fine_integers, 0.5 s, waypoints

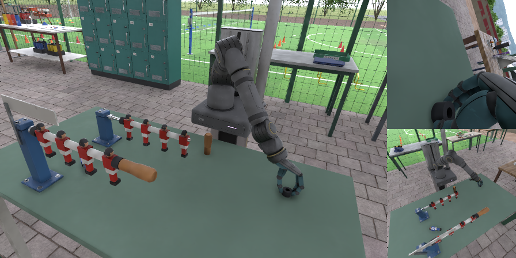R 416 399 16, 32 9 -94, -27 96 0, 23, tips 13 20 105, 18 57 105, 3 55 105. Base. Camera 1080 378 560, -78 -40 -48, -47 88 3
41555,39896,1644,-3766,27753,647,2346,1297,1990,10465,1805,5698,10503,342,5494,10535,0,0,0

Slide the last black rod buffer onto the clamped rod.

41896,35465,3919,-4399,27698,-3295,770,1406,3667,10006,1697,4646,10256,337,4900,10320,5,-1,-4
